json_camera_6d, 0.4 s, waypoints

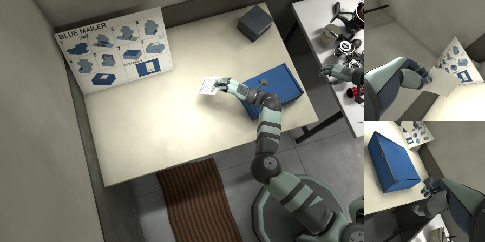R 581 -169 1243, -18 14 97, -80 -60 -6, 35, tips 13 16 104, 18 63 105, 3 64 105, -11 64 102. L 137 -136 1161, -74 -10 67, 58 43 69, 0, tips 13 -35 104, 19 -44 105, 7 -43 105, -8 -35 47. Base. Camera 1291, -1 -28 -96
{"right": {"position": [0.581, -0.169, 1.243], "rotation": [-0.577, 0.786, -0.223, -0.796, -0.602, -0.064], "gripper": 0.035, "thumb": [0.013, 0.016, 0.104], "index": [0.018, 0.063, 0.105], "middle": [0.003, 0.064, 0.105], "ring": [-0.011, 0.064, 0.102]}, "left": {"position": [0.137, -0.136, 1.161], "rotation": [0.354, -0.898, 0.260, 0.577, 0.429, 0.695], "gripper": 0.000, "thumb": [0.013, -0.035, 0.104], "index": [0.019, -0.044, 0.105], "middle": [0.007, -0.043, 0.105], "ring": [-0.008, -0.035, 0.047]}, "base": [0.000, 0.000, 0.000]}

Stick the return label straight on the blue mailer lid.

{"right": {"position": [0.582, -0.172, 1.245], "rotation": [-0.577, 0.785, -0.227, -0.795, -0.603, -0.064], "gripper": 0.035, "thumb": [0.013, 0.015, 0.104], "index": [0.018, 0.063, 0.105], "middle": [0.003, 0.063, 0.106], "ring": [-0.011, 0.064, 0.102]}, "left": {"position": [0.138, -0.140, 1.163], "rotation": [0.354, -0.898, 0.263, 0.577, 0.431, 0.694], "gripper": 0.000, "thumb": [0.014, -0.047, 0.099], "index": [0.018, -0.039, 0.102], "middle": [0.005, -0.036, 0.101], "ring": [-0.008, -0.035, 0.047]}, "base": [-0.004, 0.001, 0.016]}
